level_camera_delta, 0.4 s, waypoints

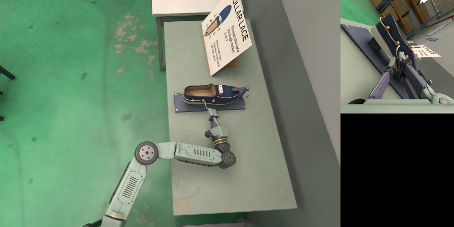R 210 920 359, -17 11 98, 57 -80 19, 5. Base. Camera 1024, 0 93 36, 100 0 0

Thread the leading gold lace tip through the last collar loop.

R483481517517493471495
